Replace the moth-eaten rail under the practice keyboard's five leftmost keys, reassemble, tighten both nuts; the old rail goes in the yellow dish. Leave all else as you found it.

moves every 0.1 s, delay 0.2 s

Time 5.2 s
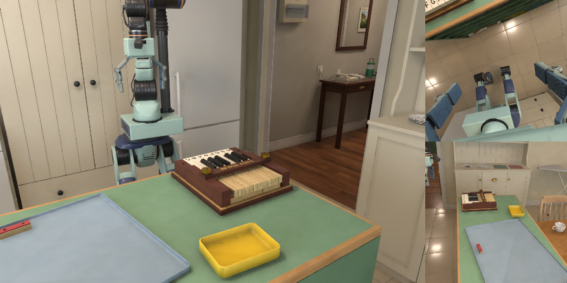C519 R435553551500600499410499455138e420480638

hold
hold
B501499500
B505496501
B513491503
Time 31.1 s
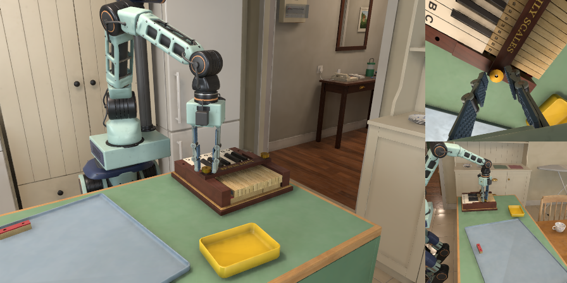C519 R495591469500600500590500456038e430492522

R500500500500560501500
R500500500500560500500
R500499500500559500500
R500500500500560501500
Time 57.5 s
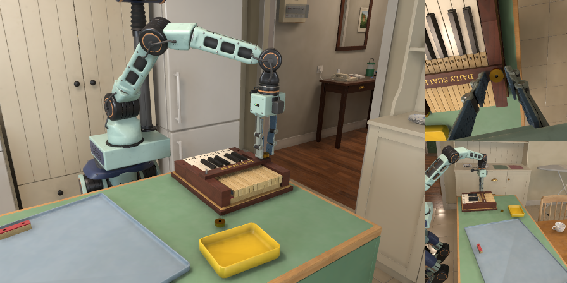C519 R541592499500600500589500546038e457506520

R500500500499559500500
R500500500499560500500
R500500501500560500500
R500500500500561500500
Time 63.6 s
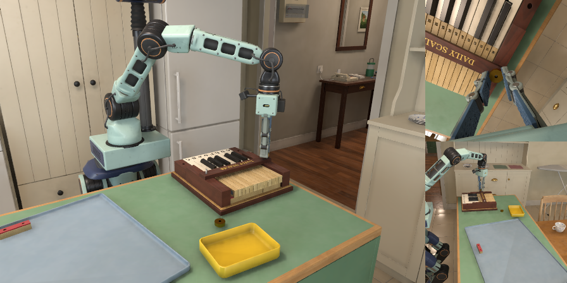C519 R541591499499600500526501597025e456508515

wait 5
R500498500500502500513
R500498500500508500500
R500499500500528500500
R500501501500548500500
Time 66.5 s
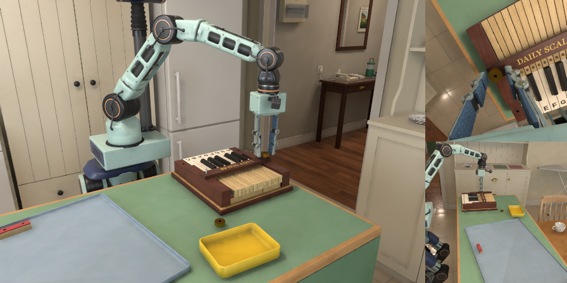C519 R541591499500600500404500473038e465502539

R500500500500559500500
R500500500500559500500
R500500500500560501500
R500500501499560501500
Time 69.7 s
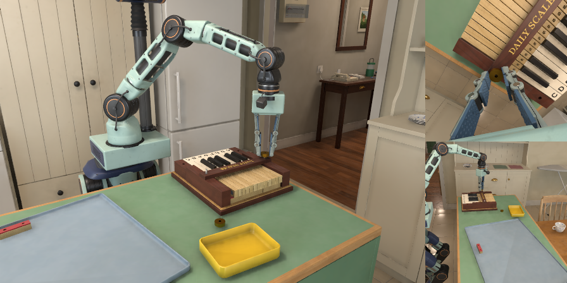C519 R542591499500600499400500501027e471503549

R499500500501440500500e496499491
R499500500501440500500
R499500500501440500500
R499500500501440500500
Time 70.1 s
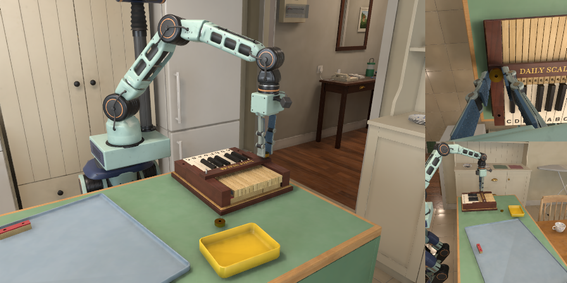C519 R542591499500600499446499416027e468502544

R499500500501441500500
R499500500501440500500
R499500500501440500500
R499500500501440500500
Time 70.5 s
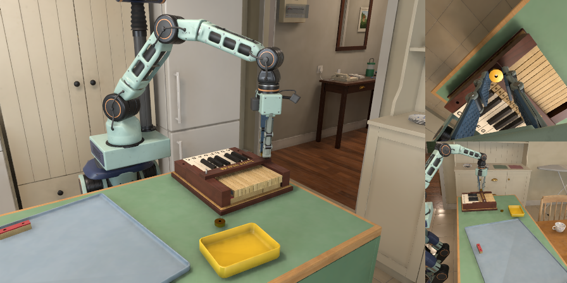C519 R542591499500600499532499405027e465501539

R499500500501440501500
R499500500501440501500e498502490
R499500500501440501500
R499500500501439501500
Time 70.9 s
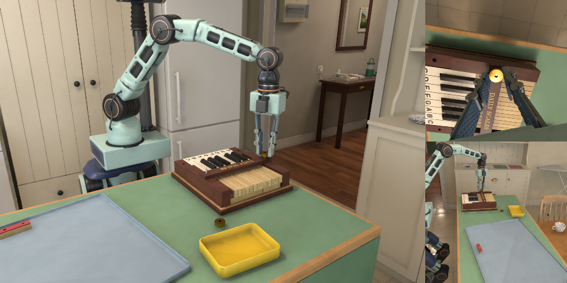C519 R542591499500600499590499455027e463501535

R499499500501440501500
R499499500501440501500
R499499500501443500500
R499499500501456500500
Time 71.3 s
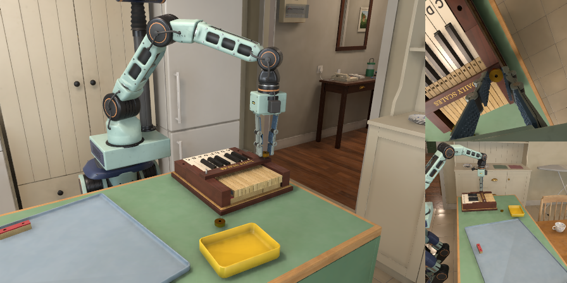C519 R541591499500600500586500552027e461502529

R500500500500472500500
R500500500500480500500
R500500500500481500500
R500501501500481500500e493508480
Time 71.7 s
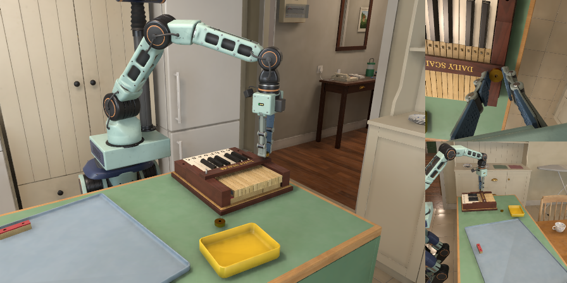C519 R541591499500600500553500585027e460503527

R500501501500481500500e488516463
R500497500501487500500e490514469
R500494500
hold
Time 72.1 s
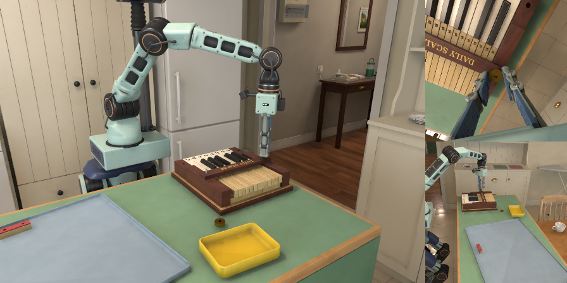C519 R541591499500600499527501596027e457506519

hold
hold
R500499500
hold
R499491500500501500500
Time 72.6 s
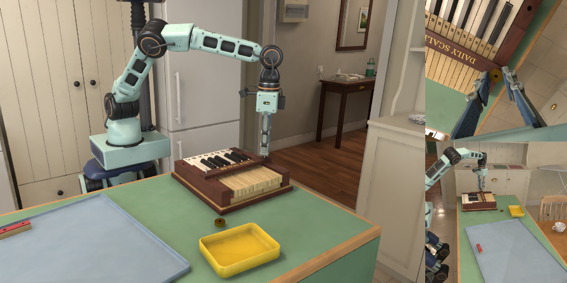C519 R541589499499600500526500597027e456508515

R496481499500503500500
R478480495500513500500
R456487489500524500500
R440493485500531500500
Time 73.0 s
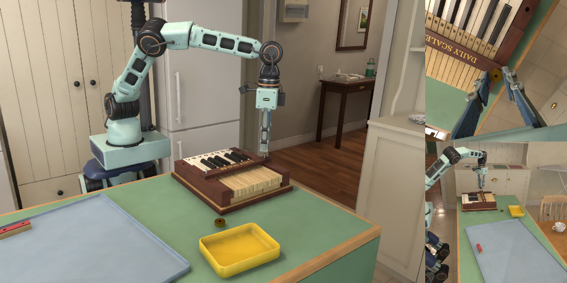C519 R541585499500600500528500596027e455506516

R434497484500534500500
R433499484500535501500
R432500484501536501500
R433500484501536501500
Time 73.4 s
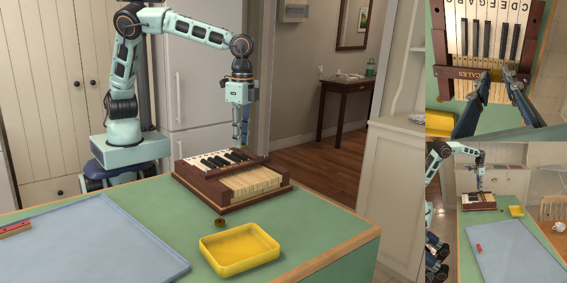C519 R518582493501600500565500576027e436493523

R432500484500536501500
R432499484500536502500
R433499484500536502500
R434501484500536501500
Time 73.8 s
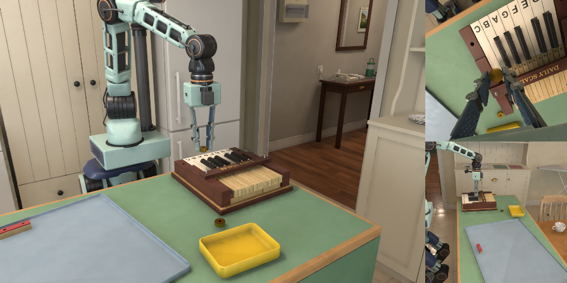C519 R485582485501600500597499526027e420483541

R434502484500535501500
R434507484500535501500
R435513484500535501500
R443522486500534501500
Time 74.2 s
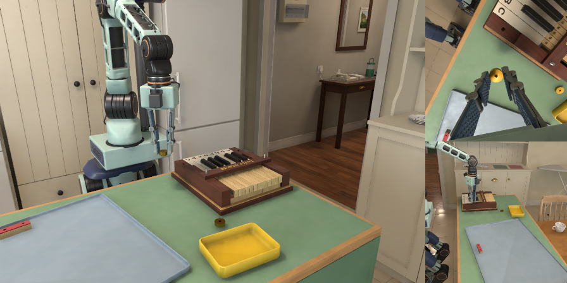C519 R459582479501600500598499479027e416481550

R451532488500532502500
R465542492500529502500
R479547495500526501500
R491540498499517501500
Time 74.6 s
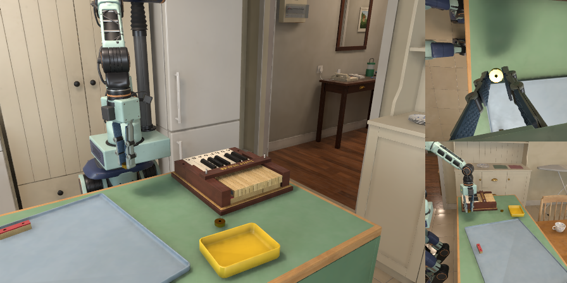C519 R434591473500600500574500433027e413481548

R498528499
R501518501
R501512500500500500500
R500506500
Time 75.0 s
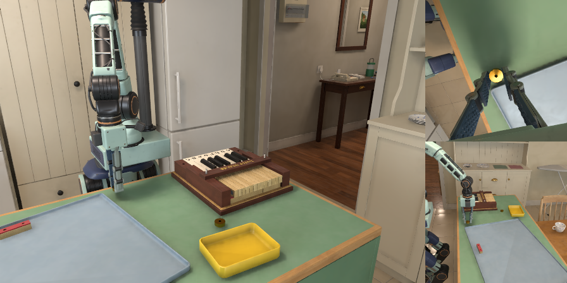C519 R428608472500600500555500416027e411483538

hold
hold
hold
R500499500
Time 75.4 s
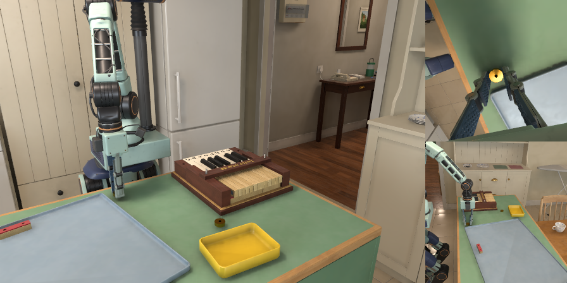C519 R428612472500600500555500416027e411484536

R500498500500500500512
R500498500
hold
hold
R501497500
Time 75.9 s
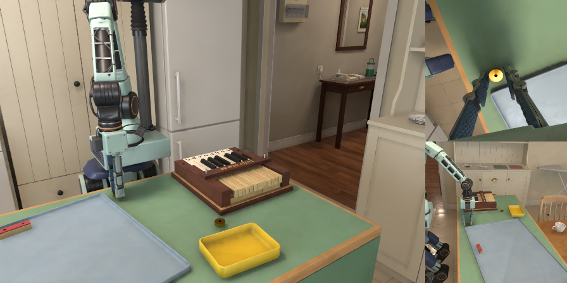C519 R428611472500600500555500416039e411484536

R501484500
R503468500
R513457501
R527454502500500500506
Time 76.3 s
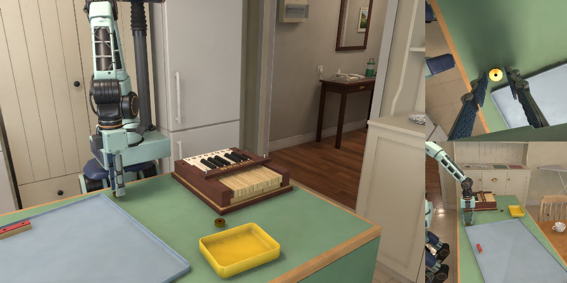C519 R428606472500600500555500416039e412482541

R544461504
R557472505
R565483506
R569491506
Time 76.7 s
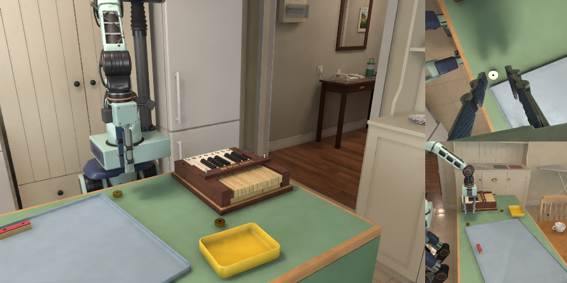C519 R439590473500600499555500416044e414481548

R570497506
R571500506e515511468
R572501507
R570500506
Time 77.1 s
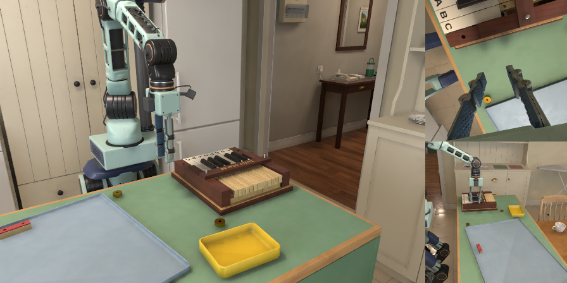C519 R468584476499600500554500416045e419483541

R567501506500499499500
R560503505
R540507504
R523509502
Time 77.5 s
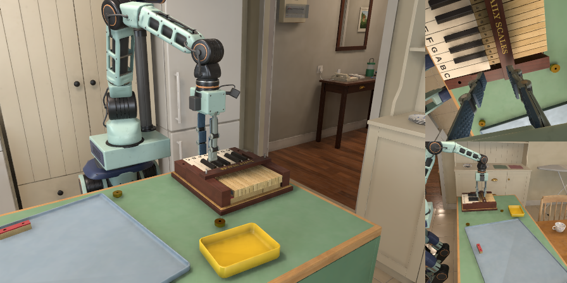C519 R499585479499600500555501416045e430490527

R508507500499500499500
R502503500
hold
hold
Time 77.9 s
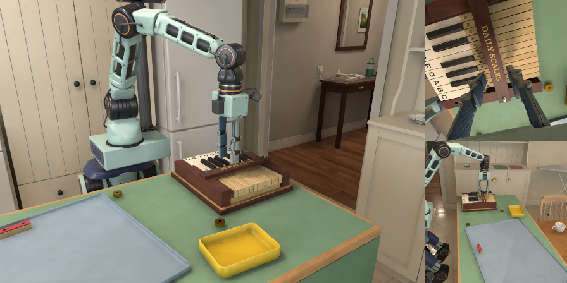C519 R511588480499600500555501416045e438494522

hold
hold
hold
hold
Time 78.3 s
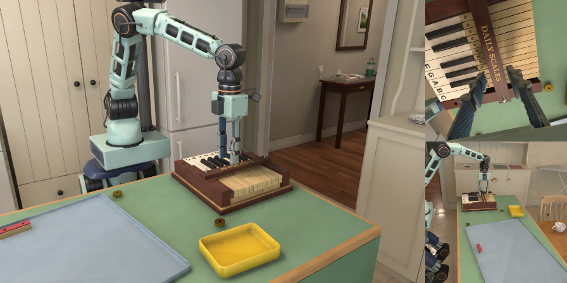C519 R511588480500600500555500416045e438494522

R500501499
hold
R500500500
hold
R500504500
R499512500500501500500
R498517500
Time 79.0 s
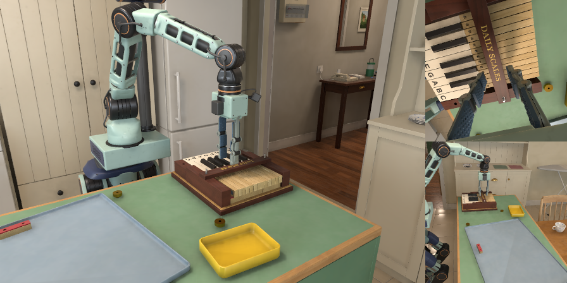C519 R511588480500600500555500416045e438494522

R499517500
R500513500
hold
hold
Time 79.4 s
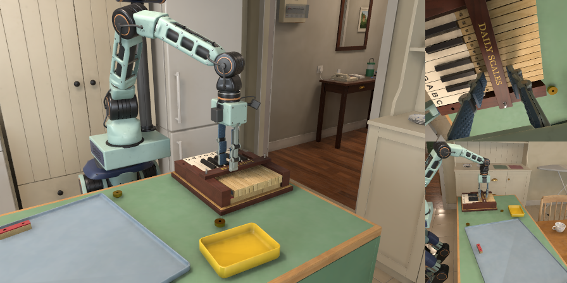C519 R511594479500600500554500416045e438495521

R500499499500500500460
R500500499500500500460
R500500500500500500460
hold
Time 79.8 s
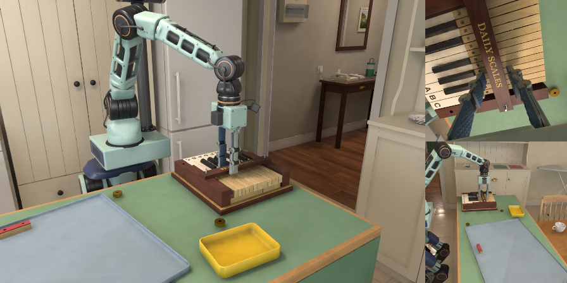C519 R511595479500600500554500416045e439496520

R500500500
R500500500500500500460
R500500500500500500468
hold
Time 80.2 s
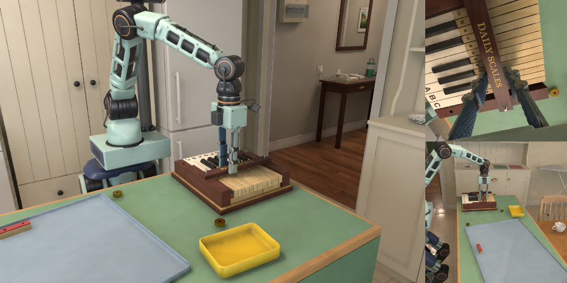C519 R511595479500600500554500416032e439496520

hold
hold
R500489500
R499478499500501500500
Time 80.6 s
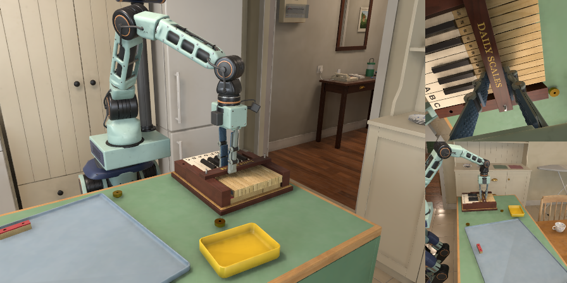C519 R511595479500600500554500416031e439496520

R491472494500505500500
R481475488500510500500
R463481476500516500500
R450490468500521500500
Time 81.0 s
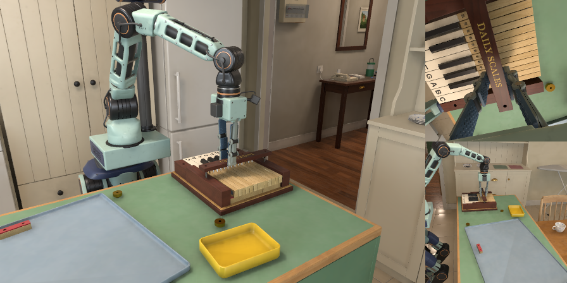C519 R510588479500600500552500415031e437494522

R443497463501523500500
R443499463501524501500
R443500463500523501500
R444500463499523501500
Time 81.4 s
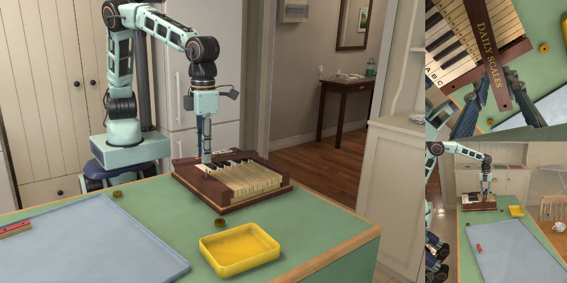C519 R490583466501600500526500403031e428490525

R443500463499523501500
R444500463500523500500
R443501463500523500500
R444503464500523501500
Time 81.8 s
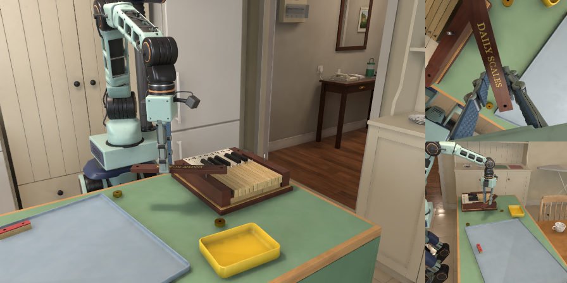C519 R465583450500600500491500400031e422490523

R445508464499523501500
R446514465499523501500
R450523468499522500500
R461532474499520500500e487517477
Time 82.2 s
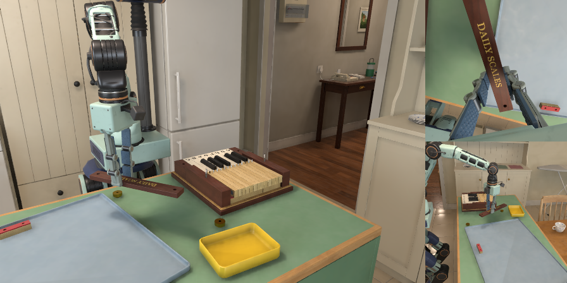C519 R441584434500600501457501410031e416494516

R475541483499519501500
R487546492499516501500
R496538497499509501500
R499526499
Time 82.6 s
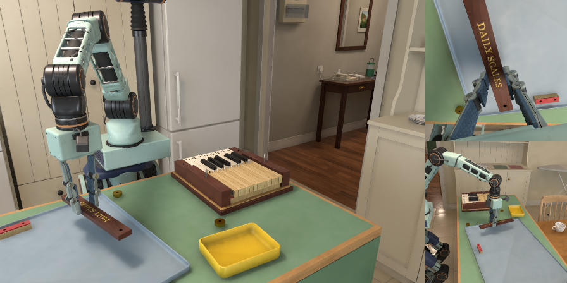C519 R423598423500600501431501427031e411501506

R500515501500500500500
R501510501
R501505500
hold
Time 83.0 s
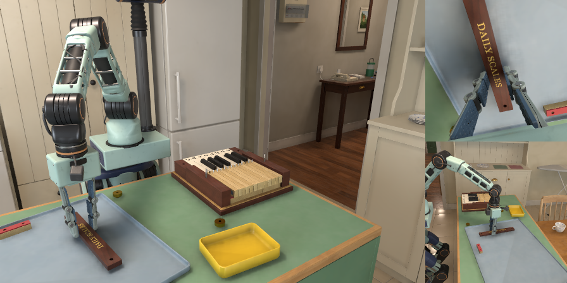C519 R422610422499600500426500433031e412504502

hold
hold
R500499501500500500513
hold
hold
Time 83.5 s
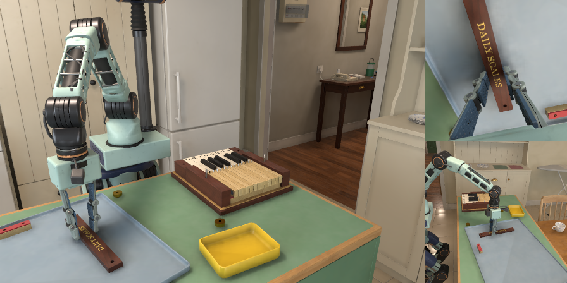C519 R422612422500600500426500433031e412505502

hold
R500497499
R500484500
R502469502
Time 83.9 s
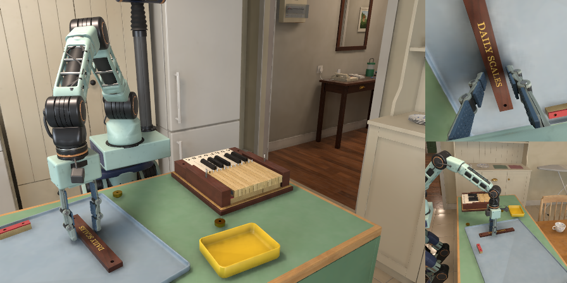C519 R422611422500600500426500433044e412504502

R511457509500501500500
R522454517501502500473
R534460528501502500500
R543472536500502500500
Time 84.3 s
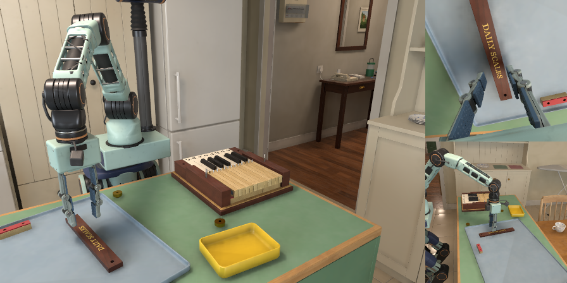C519 R423600424500600500425500434044e412500506

R550482542500503500500
R553490544
R554496545501502500500
R554499545501503500500
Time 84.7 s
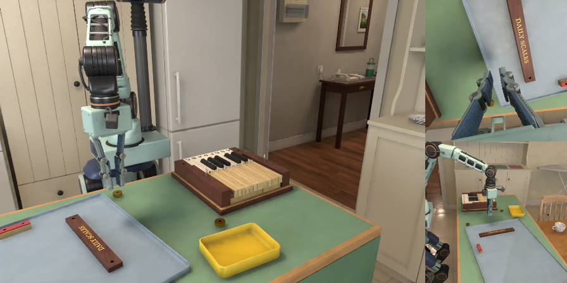C519 R444586441500600499423499437017e419490523

R553500545
R553500545501502500500
R554500545501502500500
R554500544501502500500
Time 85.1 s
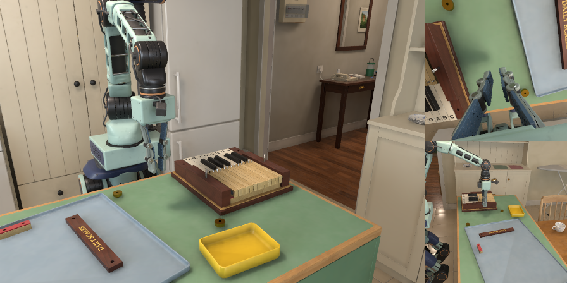C519 R465585458500600499421499439017e424487531

R553500544500503500500
R554500545
R555500545500502499500
R553502543501503499500
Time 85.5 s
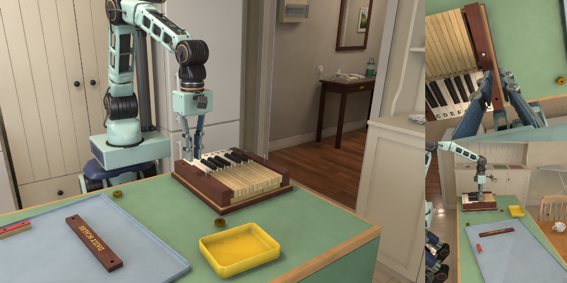C519 R491585480499600499418499442017e432486537

R549506541
R544511537500502500500
R528516523
R512519510
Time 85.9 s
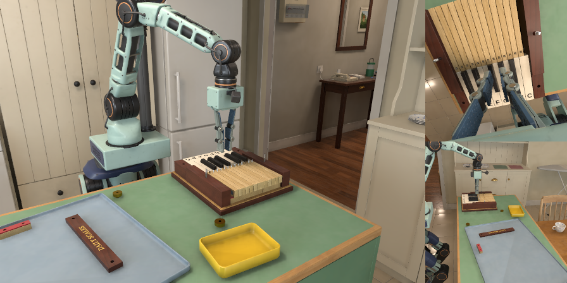C519 R514587499499600500417499445017e441489537

R503513502e502502493
R500505501501500499500e498500495
hold
hold
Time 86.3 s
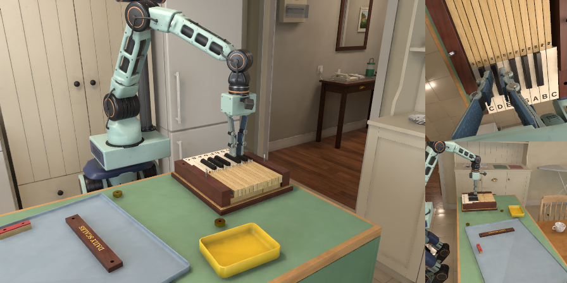C519 R519593503499600500416499446017e444491535

R501505499
R501510499
R501513500
R500511500
